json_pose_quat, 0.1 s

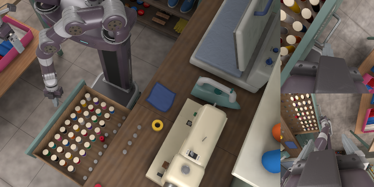R 354 -131 1297, 0 0 -100, 0 -100 0, 94. L 384 -79 782, 38 14 -91, 37 -93 2, 0. Camera 647 612 2099, -38 -19 -91, -46 89 0
{"right": {"position": [0.354, -0.131, 1.297], "rotation": [0.001, -1.000, 0.000, 0.001], "gripper": 0.094}, "left": {"position": [0.384, -0.079, 0.782], "rotation": [0.032, -0.960, -0.185, -0.205], "gripper": 0.000}}

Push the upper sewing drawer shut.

{"right": {"rotation": [0.000, -1.000, 0.000, 0.000]}, "left": {"position": [0.384, -0.072, 0.781], "rotation": [0.033, -0.960, -0.189, -0.205]}}
